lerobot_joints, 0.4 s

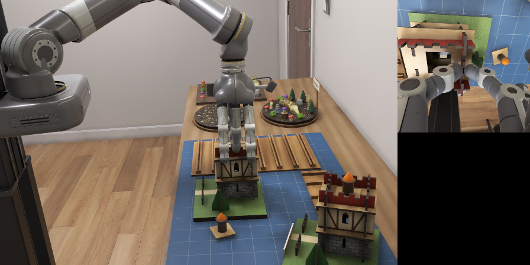R joints -40 68 -79 111 45 80 11, 537 -157 177, -4 -11 -99, -14 -98 12, 1, tips 0 -14 175, 30 95 176, 0 11 178, -30 95 176. Torso joints 857. Base. Camera 357 -1173 624, 8 92 -37, 99 -12 -8
{"j1.pos": -40.4, "j2.pos": 68.5, "j3.pos": -79.1, "j4.pos": 111.4, "j5.pos": 45.2, "j6.pos": 80.1, "j7.pos": 10.9, "grip.pos": 1, "thumb_x.pos": 0.0, "thumb_y.pos": -13.7, "thumb_z.pos": 174.9, "index_x.pos": 30.3, "index_y.pos": 94.7, "index_z.pos": 176.2, "middle_x.pos": 0.0, "middle_y.pos": 10.9, "middle_z.pos": 177.7, "ring_x.pos": -30.3, "ring_y.pos": 95.3, "ring_z.pos": 175.6, "t1.pos": 856.8, "forward.pos": 0.0, "left.pos": 0.0, "turn_left.pos": 0.0}

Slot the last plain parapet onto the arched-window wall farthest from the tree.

{"j1.pos": -46.3, "j2.pos": 64.4, "j3.pos": -81.1, "j4.pos": 113.0, "j5.pos": 42.2, "j6.pos": 80.0, "j7.pos": 5.3, "grip.pos": 19, "thumb_x.pos": 0.0, "thumb_y.pos": -26.7, "thumb_z.pos": 175.9, "index_x.pos": 30.3, "index_y.pos": 118.8, "index_z.pos": 161.7, "middle_x.pos": 0.0, "middle_y.pos": 24.6, "middle_z.pos": 178.3, "ring_x.pos": -30.3, "ring_y.pos": 121.2, "ring_z.pos": 160.3, "t1.pos": 857.0, "forward.pos": 0.0, "left.pos": 0.0, "turn_left.pos": 0.0}
